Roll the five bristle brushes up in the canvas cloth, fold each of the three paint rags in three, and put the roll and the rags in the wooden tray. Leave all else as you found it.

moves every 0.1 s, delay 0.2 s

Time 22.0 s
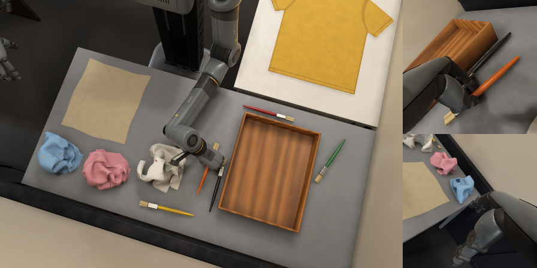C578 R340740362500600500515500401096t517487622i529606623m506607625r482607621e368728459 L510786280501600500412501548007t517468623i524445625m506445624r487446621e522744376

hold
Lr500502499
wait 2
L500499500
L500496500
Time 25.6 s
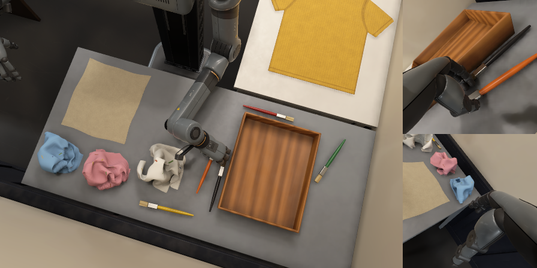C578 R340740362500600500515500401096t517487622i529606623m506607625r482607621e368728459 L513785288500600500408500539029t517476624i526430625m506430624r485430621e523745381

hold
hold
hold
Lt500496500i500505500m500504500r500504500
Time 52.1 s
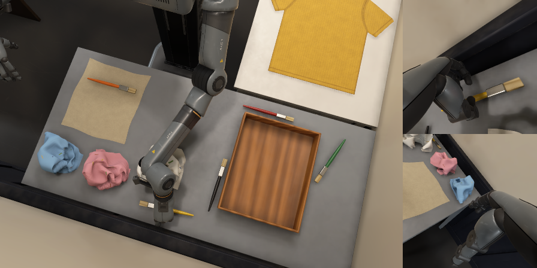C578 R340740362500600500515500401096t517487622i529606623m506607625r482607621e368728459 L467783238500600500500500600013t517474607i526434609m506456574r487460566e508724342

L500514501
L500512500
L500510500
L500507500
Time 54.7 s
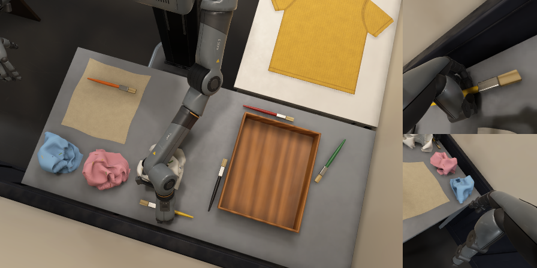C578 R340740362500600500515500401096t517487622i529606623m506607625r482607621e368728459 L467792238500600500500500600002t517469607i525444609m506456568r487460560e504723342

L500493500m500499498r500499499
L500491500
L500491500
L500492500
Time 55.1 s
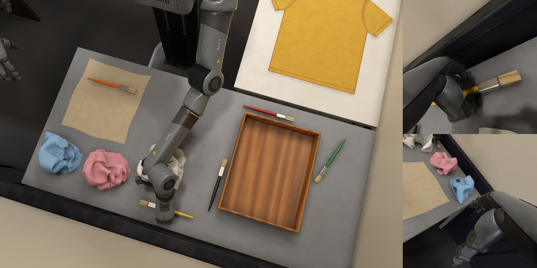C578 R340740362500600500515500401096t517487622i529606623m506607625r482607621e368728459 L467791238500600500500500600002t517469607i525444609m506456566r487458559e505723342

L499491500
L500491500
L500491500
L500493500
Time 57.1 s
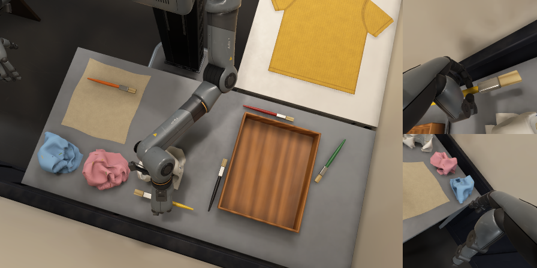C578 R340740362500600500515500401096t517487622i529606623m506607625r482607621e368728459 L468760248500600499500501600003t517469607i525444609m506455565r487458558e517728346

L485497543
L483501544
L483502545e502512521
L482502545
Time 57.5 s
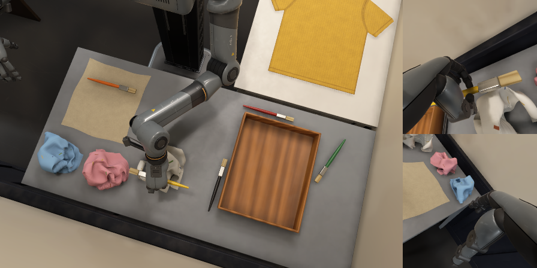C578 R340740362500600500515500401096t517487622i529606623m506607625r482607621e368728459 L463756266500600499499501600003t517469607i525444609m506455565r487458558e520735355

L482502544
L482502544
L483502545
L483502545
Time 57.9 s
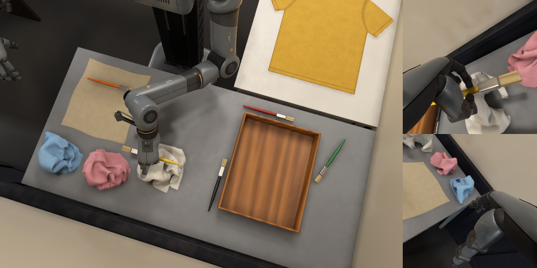C578 R340740362500600500515500401096t517487622i529606623m506607625r482607621e368728459 L456756286500600499499501600003t517469607i525444609m506455565r487458558e520740364

L483502544501499500500
L483502543e496506516
L482502542e501502508
L480507539e501500502
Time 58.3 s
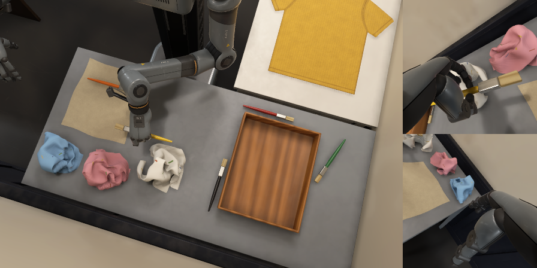C578 R340740362500600500515500401096t517487622i529606623m506607625r482607621e368728459 L448757305500600500498500600003t517469607i525444609m506455565r487458558e518744374

L477511535e495501504
L474514533e488503508
L472515531e484503510
L471516531e483503510
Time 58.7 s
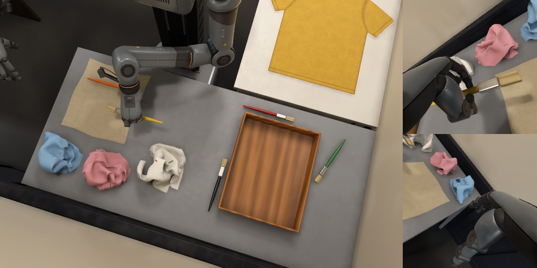C578 R340740362500600500515500401096t517487622i529606623m506607625r482607621e368728459 L439760322500600500498500600003t517469607i525444609m506455565r487458558e517745377

L471516531e482502510
L472517530e482501510
L473517530500499501500e481500510
L472516531e480499511
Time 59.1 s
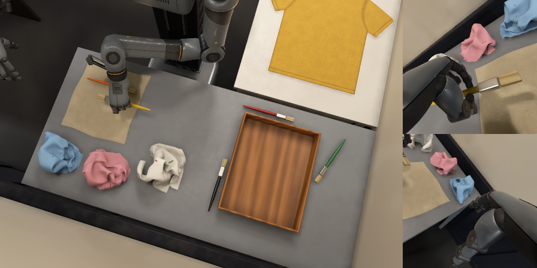C578 R340740362500600500515500401096t517487622i529606623m506607625r482607621e368728459 L426767336500600500498500600003t517469607i525444609m506455565r487458558e510746381

L472516530e480497504
L473516529501500500500e481495493
L475517527e482494487
L481518520e486494488
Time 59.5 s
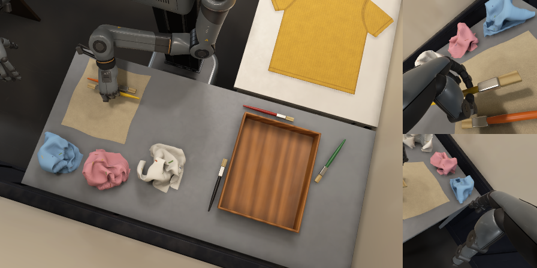C578 R340740362500600500515500401096t517487622i529606623m506607625r482607621e368728459 L415774348500600500497500600003t517469607i525444609m506455565r487458558e502745385

L488518512500500500500e491495489
L494514506e496497491
L498510502e499498493
L500506500e501499496
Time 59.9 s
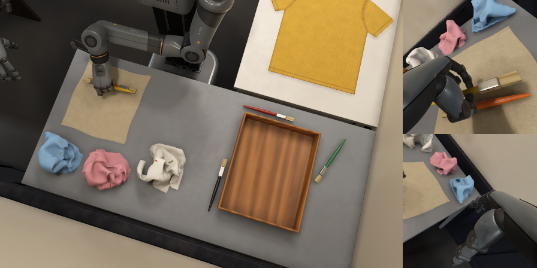C578 R340740362500600500515500401096t517487622i529606623m506607625r482607621e368728459 L405782357501600500497500600003t517469607i525444609m506455565r487458558e495743379

Le501500498
hold
hold
L500501500
L500503500e501498494
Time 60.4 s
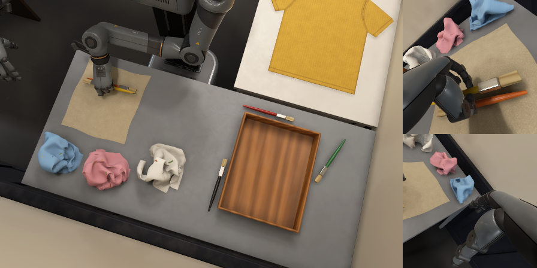C578 R340740362500600500515500401096t517487622i529606623m506607625r482607621e368728459 L405784357500600500497500600003t517469607i525444609m506455565r487458558e495743377

L500505501e501497490
L501507500500501500500e502497491
L501506500e502498492
L500504500t500497499i500504497e501498493
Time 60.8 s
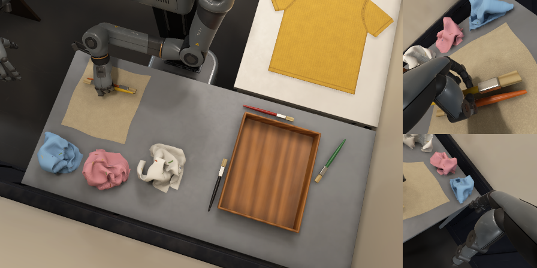C578 R340740362500600500515500401096t517487622i529606623m506607625r482607621e368728459 L405785357500600500497500600003t517469607i525444609m506455565r487458558e495742375

L500502500e500499495
Le501499498
hold
hold
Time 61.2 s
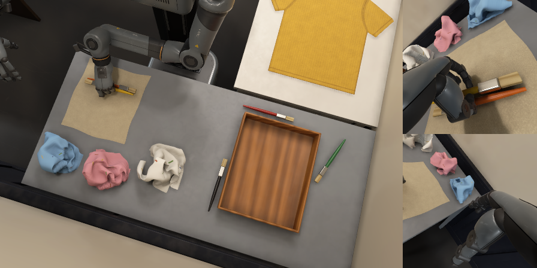C578 R340740362500600500515500401096t517487622i529606623m506607625r482607621e368728459 L405788357500600500498500600003t517469607i525444608m506455565r487458558e495741372

Lt501498500i500502499
Lt500499500i500501500
Lt500501500i500499500
Lt500502500
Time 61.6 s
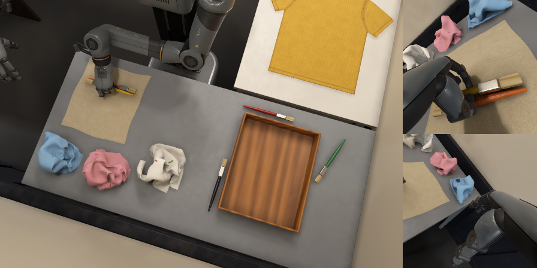C578 R340740362500600500515500401096t517487622i529606623m506607625r482607621e368728459 L405787357500600500498500600003t517469607i525444608m506455565r487458558e495741372

L500500500500501500500t500502500i500498500
Lt500503500i500498500
Lt500506501i501493500m500500502r500500501
Lt501506501i501493500m500501505r500501504
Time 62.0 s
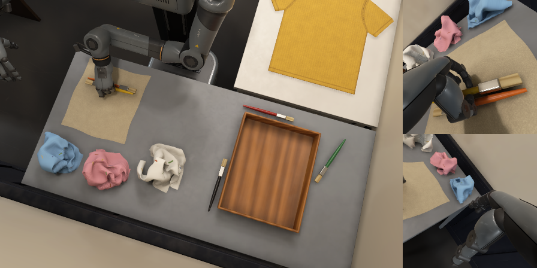C578 R340740362500600500515500401096t517487622i529606623m506607625r482607621e368728459 L405787357500600500499500600005t516470607i525443608m506455565r487458558e495741372

Lt501505501m500501507r500502506
Lm500501507r500501505
Lm500500505r500501504
Li500499500
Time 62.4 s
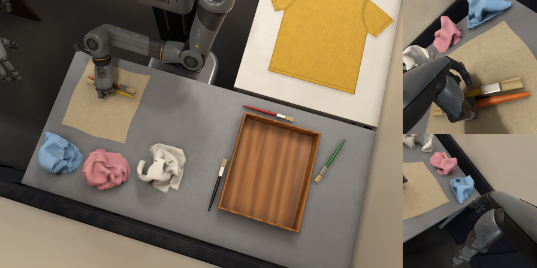C578 R340740362500600500515500401096t517487622i529606623m506607625r482607621e368728459 L405787357500600500499500600013t517476607i526436609m506456569r487459562e495741372

Lr500500502
Lm500500501
Lt500500501
hold
L500496500
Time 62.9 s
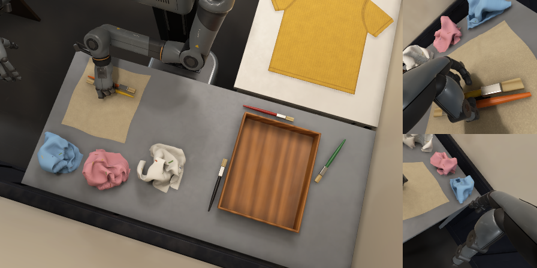C578 R340740362500600500515500401096t517487622i529606623m506607625r482607621e368728459 L405787357500600500499500600015t517476607i526434609m506456574r487460566e495741372

L501490500
L501483500t500499500
L502479499t500497499
L501481499
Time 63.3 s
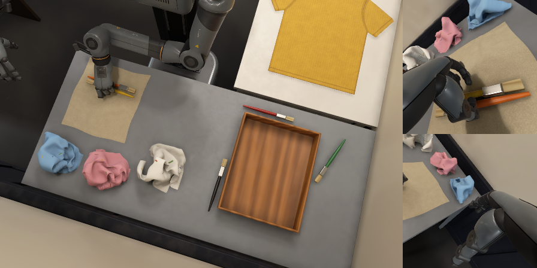C578 R340740362500600500515500401096t517487622i529606623m506607625r482607621e368728459 L405785357500600500499500600014t517476608i526434609m506456575r487460567e495741372

L501487500t500498500
L500493500
hold
hold
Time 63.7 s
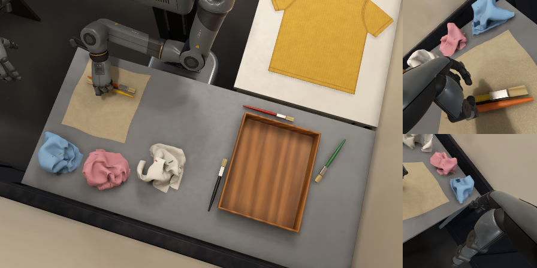C578 R340740362500600500515500401096t517487622i529606623m506607625r482607621e368728459 L406778357500600500499500600012t517474607i526434609m506456575r487460567e495741372

hold
L509498497t500506500i501494500
L519496494t500511500i501488500
L531493489t500515506i501484507e529503491
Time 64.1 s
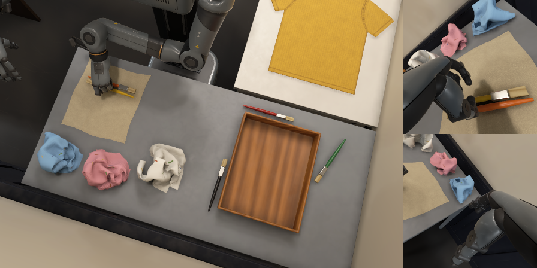C578 R340740362500600500515500401096t517487622i529606623m506607625r482607621e368728459 L406777357500600500499500600012t517473608i526434609m506456575r487460567e495741371

L540491486t499517513i501483515e537502489
L545490484t500517514i501484514e542501491
L546489484t500519509i501484508e544498494
L545489484t500516502i501485501e544495495
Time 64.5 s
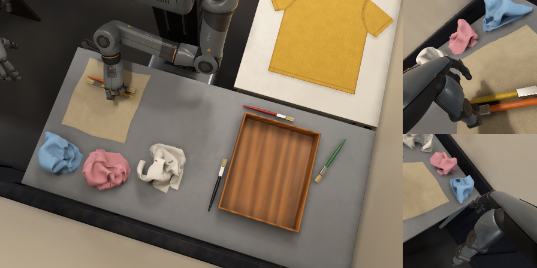C578 R340740362500600500515500401096t517487622i529606623m506607625r482607621e368728459 L418774353500600500499500600036t517488615i527417617m506456575r487460567e507742368

L545490484t500511499i501489499e544493496
L545490484t500507498e545490498
L545490484e545487500
L545490484e546483502
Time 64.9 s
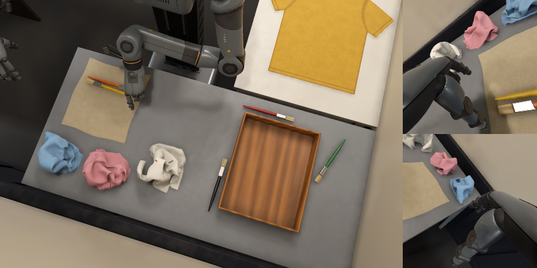C578 R340740362500600500515500401096t517487622i529606623m506607625r482607621e368728459 L441769345500600500499500600068t517510623i529395624m506456575r487460567e527740366

L546491486e547480505
L547493490e548476509
L547495494e548471512
L538497497e539474514
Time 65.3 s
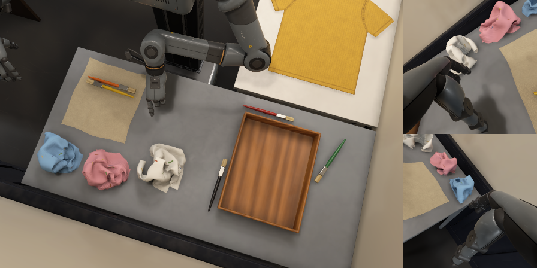C578 R340740362500600500515500401096t517487622i529606623m506607625r482607621e368728459 L458765339500600500499500600071t517513622i529394624m506456575r487460567e548733367

L528498498e526487525
L522498499501500500500e511510556
L522498499e496525586
L523499499499500500500e478527598
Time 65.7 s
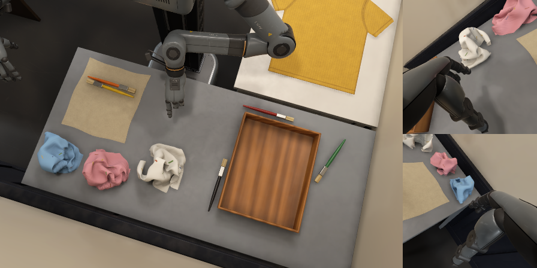C578 R340740362500600500515500401096t517487622i529606623m506607625r482607621e368728459 L477763337500600500499500600071t517513622i529394624m506456575r487460567e565723375

L523499499e459522599
L523499498e438515596
L519500498e436506573
L511500499499499499500e460501537
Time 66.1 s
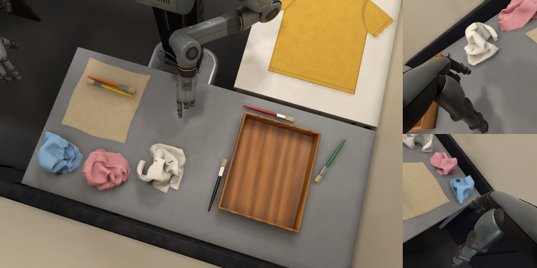C578 R340740363500600500515500401096t517487622i529606623m506607625r482607621e368728459 L487763337499600501500499600071t517513622i529394624m506456575r487460567e557733414

Le485500511
hold
hold
hold
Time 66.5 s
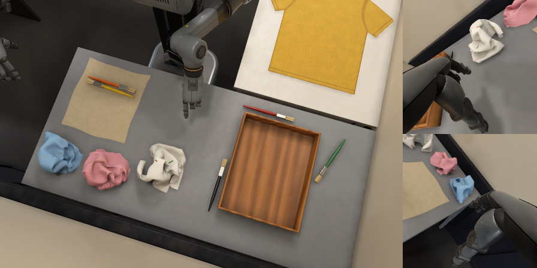C578 R340740362500600500515500401096t517487622i529606623m506607625r482607621e368728459 L491763336500600500499500600071t517513622i529394624m506456575r487460567e539734434

L499500500
hold
hold
hold
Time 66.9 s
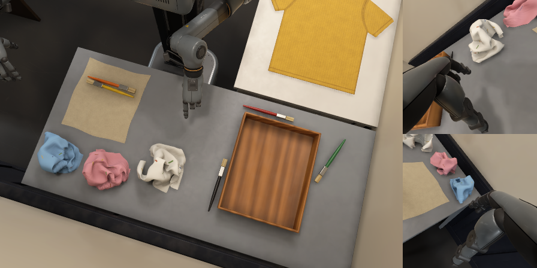C578 R340740362500600500515500401096t517487622i529606623m506607625r482607621e368728459 L491763336500600500499500600071t517513622i529394624m506456575r487460567e539734434

hold
hold
hold
hold
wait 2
